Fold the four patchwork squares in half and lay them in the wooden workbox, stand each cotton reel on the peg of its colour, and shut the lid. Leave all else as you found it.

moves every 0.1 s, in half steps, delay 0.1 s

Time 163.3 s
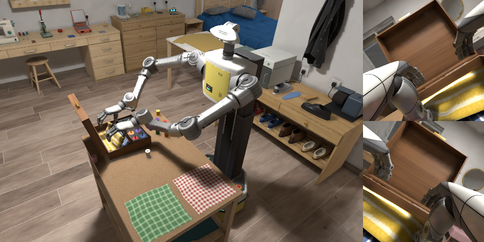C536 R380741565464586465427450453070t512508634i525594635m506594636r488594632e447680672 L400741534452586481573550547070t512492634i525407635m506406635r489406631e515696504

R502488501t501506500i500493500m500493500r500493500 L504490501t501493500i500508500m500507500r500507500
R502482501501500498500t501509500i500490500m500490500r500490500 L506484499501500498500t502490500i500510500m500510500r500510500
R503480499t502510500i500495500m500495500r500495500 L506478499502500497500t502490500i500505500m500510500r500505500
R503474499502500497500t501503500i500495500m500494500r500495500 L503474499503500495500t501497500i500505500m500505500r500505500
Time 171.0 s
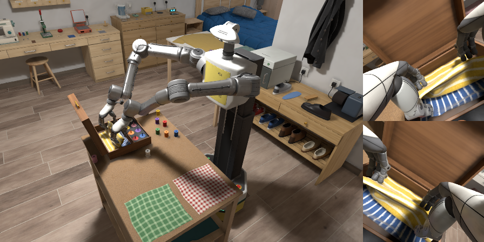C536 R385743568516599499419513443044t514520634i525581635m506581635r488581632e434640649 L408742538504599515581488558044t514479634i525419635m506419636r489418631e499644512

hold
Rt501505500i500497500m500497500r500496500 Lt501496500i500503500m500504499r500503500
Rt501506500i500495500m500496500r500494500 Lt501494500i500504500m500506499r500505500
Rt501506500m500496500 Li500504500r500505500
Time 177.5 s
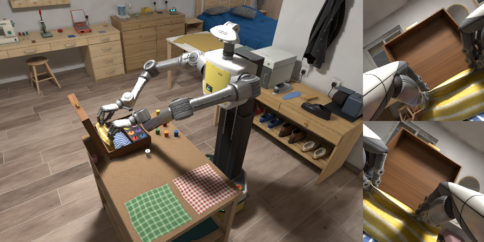C536 R374733561455579458433439456000t518545635i527555636m505556636r489552631e448686671 L395733529444579476566560544000t518455635i525444636m503449635r489450631e503666505

R470496480497502505500t505536482e495520465 L471496475497502505500t504466483
R480504487499502502500t505536482 L481504482499502502500t504466483
R498516496502502497500t505536482 L497518493503502495500t504466483
R509522504506502495500t505536482 L511524502507502493500t504466483
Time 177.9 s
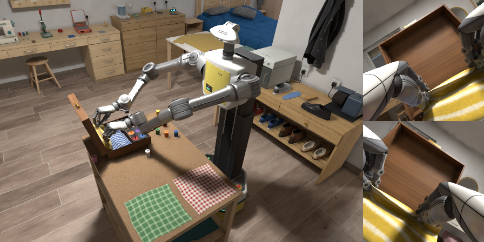C536 R369734557454578458434438458000t518545635i527555636m505556636r489552631e447689665 L389734526442578476566562542000t518455635i525444636m503449635r489450631e503668508

R513522509506500492500t505536482 L515524506507500493500t504466483
R513518509504500493500t505536482 L515518506504500493500t504466483
R512512508503500495500t505536482 L511514505503500495500t504466483
R509506504t505536482 L509508501502500497500t504466483
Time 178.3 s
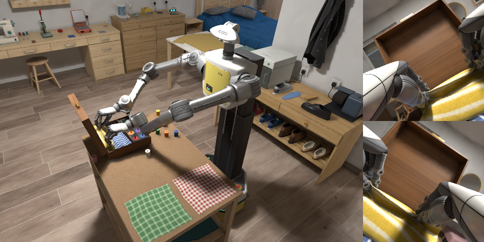C536 R371739559458582461431443456000t518545635i527555636m505556636r489552631e447688665 L392739527446582479569557544000t518455635i525444636m503449635r489450631e503670508

Rt505536482 L507502500t504466483
Rt505536482 Lt504466483
Rt505536482 Lt504466483
Rt505536482 Lt504466483
Rt504531485i494484493m501493496r500503501 Lt503471486i496518492m503507496r500495501
Rt500507495i497502499m502509499r500513502 Lt499494496i500496500m503491500r500481503
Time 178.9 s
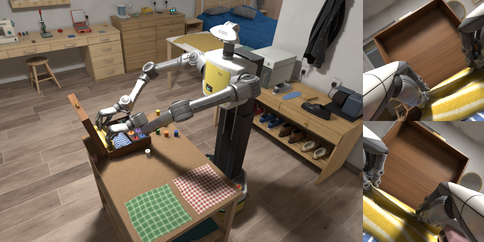C536 R372740559458582461430444456000t518545635i527555636m505556636r489552631e447688666 L392740527447583480570556545000t518455635i525444636m503449635r489450631e504671508

Rt496479499i499524501m502525500r500531501 Lt496521500i501477500m502471502r499464503
Rt495468500i498532501m501529501r500532500 Lt495531500i502473499m502468500r500469500
Rt494465500i499529499m500521500r500521499 Lt494534500m501476499r500483498
Rt497482499i498514498m500511499r500510499 Lt497517499i500486498m501487498r501493497
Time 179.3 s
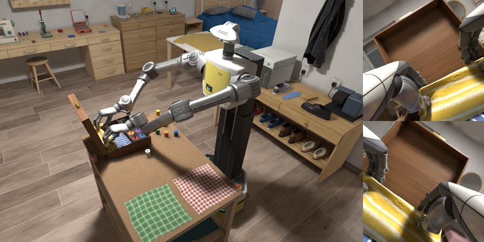C536 R372740559458582461430444456031t515530634i526576637m507578636r488579633e447688666 L392740527447583480570556545030t515471635i525424637m506424637r488418634e504671507

Rt499495499i499503498r500504499 Li500495499m500494500
Rm500502500
Lr500499500
hold
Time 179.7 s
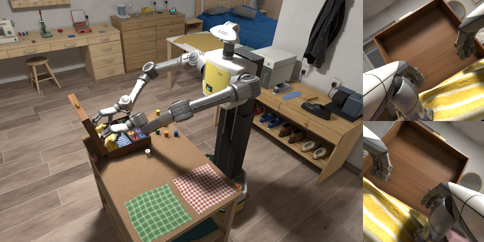C536 R372740559458582461430444456060t512513633i525589635m507589635r488589631e447688666 L392740527447583480570556545060t512488634i525412635m506412635r489411631e504671507

R504500501501500498500 L504498501
R508502503502500497500 L508500503501500498500
R509502504503500495500 L511502505503500495500t500499500
R511502505503500495500 L512502503502500494500
R510502507503500495500 L511502505501500496500
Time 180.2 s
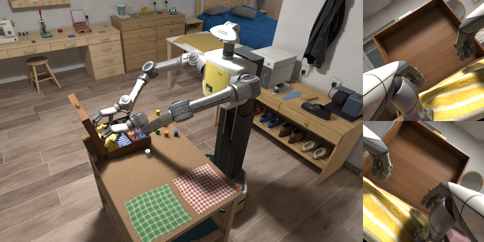C536 R373740560460583462429445455059t512513633i525588635m507589635r488589631e447686666 L393741528448583480570555545060t512488634i525412635m506411636r489411631e504670507

R511502505 L511502505502500497500
R511502505504498498500 L513502506503498495500e498496506
R511504505505498496500 L513502506e497496508
R511500505503500495500 L512500508502500497500
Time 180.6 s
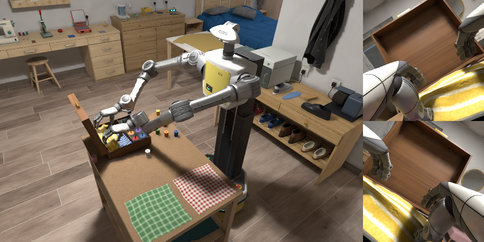C536 R374742561462585463428448454059t512513633i525588635m507589635r488589631e446684667 L395742529451585481572552546059t512487634i525412635m506411636r489411631e504669507

R511500505502500497500 L511502505502500497500
R509500504502500497500 L512500503502500497500
R509502504 L511502505502500497500
R509500504501500498500 L509500504
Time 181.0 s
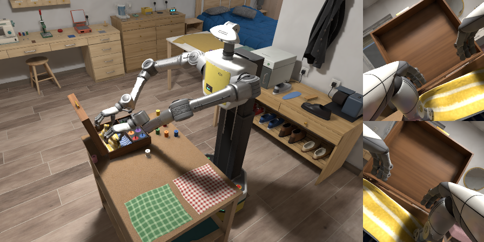C536 R376743562465587465426452452059t512513633i525588635m507589635r488589631e446682668 L397743530454587483574548547059t512487634i525412635m506411636r489411631e503668506

L508500503501500498500
R504498501
hold
hold
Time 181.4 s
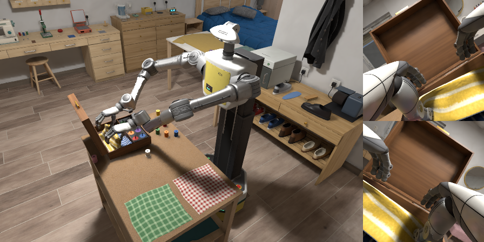C536 R377743563466588466426453452059t512513633i525588635m507589635r488589631e446682669 L398743531455588483574547548059t512487634i525412635m506411636r489411631e504668506

hold
R506492502502498497500 L506492502502500497500
R508486503504498493500 L508486503504500493500
R508478503506500487500 L508480506508500491500
R511476505508500484500 L508476510512500489500
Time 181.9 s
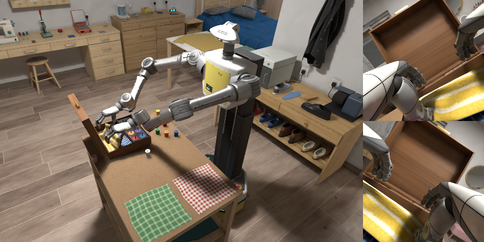C536 R378742563468589467425455451059t512513633i525589635m507589635r488589631e445679669 L399742532457589485575544548059t512487634i525412635m506411636r489411631e503667505

R512478508509498480500 L507480514515500486500
R511486512509498477500 L505486521517500482500e497478505
R509490516510498475500 L502490526520502482500e492482512
R508492517508498474500 L498490532521502483500e494486515
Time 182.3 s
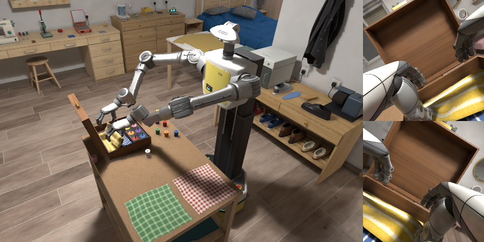C536 R380739565479593471421467448059t512513633i525589635m507589635r488589631e442667668 L400739534465593492579534552059t512487634i525412635m506411636r489411631e503662504

R506492516506498473500 L495494533522502486500e495496518
R503496517507498476500 L494496534522502486500
R502502516507498478500 L493502529518502488500
R501510513507500483500 L493508524514502490500
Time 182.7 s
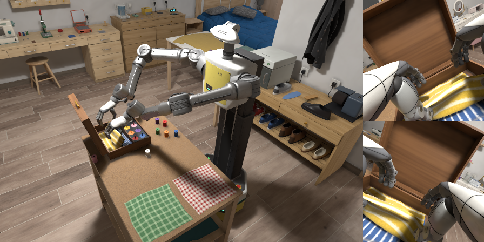C536 R382739569500597476417487446059t512513633i525589635m507589635r488589631e439654666 L399739542478597509583513555059t512487634i525412635m506411636r489411631e502659506

R500512507505500489500 L494512515508500491500
R502512504504500493500 L498510511506500495500
R502506504 L502504504
hold
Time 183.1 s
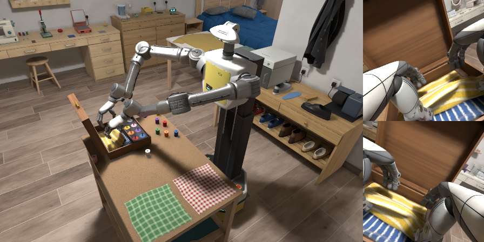C536 R382741571509597479417496445059t512513633i525589635m507589635r488589631e437648662 L397741547484597516584504555059t512487634i525412635m506411636r489411631e501661511

hold
hold
L503498499
hold
hold
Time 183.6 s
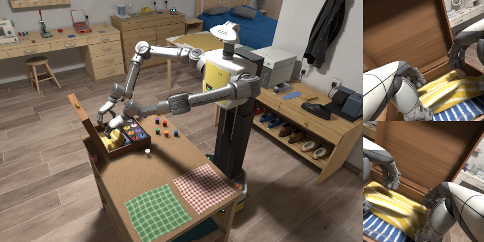C536 R381742571510597480416497445059t512513633i525589635m507589635r488589631e437648661 L397741547485597517584504555059t512487634i525412635m506411636r489411631e501662511

R504500498
Re496498488
hold
hold
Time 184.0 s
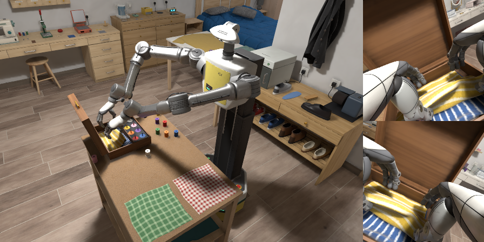C536 R381742571510598480416497445059t512513633i525589635m507589635r488589631e437648661 L397741547485597517584504555059t512487634i525412635m506411636r489411631e501662511

hold
R504498501t501504500i500496500m500497500r500496500 L504498501t501496500i500503500m500504499r500503500
R506500502t501505500i500495500m500495500r500495500 L506498502t501495500i500505500m500505499r500505500
R508502503t501505500i500495500m500495500r500495500 L508500503500498500500i500505500m500505500r500505500
R508504503498498499500t501504500i500495500m500495500r500495500 L511500502t501496500i500505500m500504500r500505500
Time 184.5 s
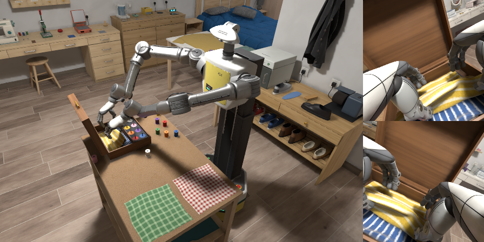C536 R382742571510597480416497445052t513517633i525585635m507585635r488585631e437648661 L397741547485597517584504555052t513483634i525415635m506415635r489415631e501662511

R508506503t501503500i500496500m500495500r500495500 L511502505t501496500i500505500m500504500r500505500
R509506504t500503501i500496500m500495500r500495500 L512502503500498500500i500505500m500505500r500505500
R509506504499498502500t500503501i500496500m500495500r500495500 L511500505t500497500i500504500r500505500
R508504503t501503500i500496500m500495500r500495500 L509500504500498500500t500497500i500504500m500504500r500505500
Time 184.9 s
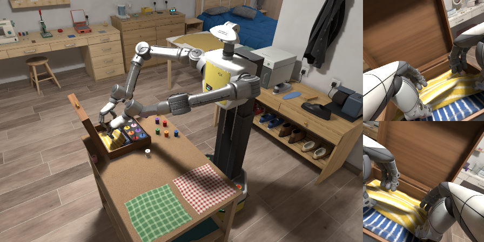C536 R383744572510597479417497444042t514521634i525579635m507579635r489579631e438649662 L399742548484597517583504556042t514479634i525421635m506421635r489421631e501662511

R506504502t501505500i500496500m500495500r500495500 L508500503i500504500m500504500r500505500
R504502501t501505500i500496500m500495500r500495500 L509500501t500497500i500504500m500504500r500505500
R504500501i500496500m500495500r500495500 Lt500497500i500504500m500504500r500505500
Rt501504500i500496500m500495500r500495500 Lt500497500i500504500m500504500r500505500
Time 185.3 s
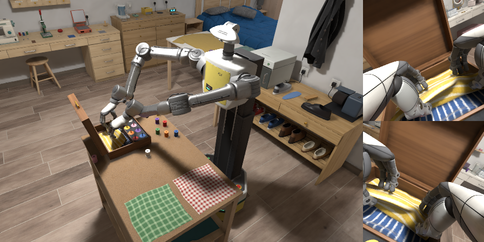C536 R384745572510597479417496444033t514525634i525575635m507573635r489574631e438651663 L400743549484597517582503557035t514477634i525426635m506425635r489426631e501662510

Rt501504500i500496500m500495500r500495500 Lt500497500i500504500m500504500r500505500
Rt501505500i500496500m500495500r500495500 Lt500497500i500504500m500504500r500505500
Rt501504500i500496500m500495500r500495500 Lt501496500i500504500m500504500r500505500
Rt501504500i500496500m500495500r500495500 Li500504500m500504500r500505500
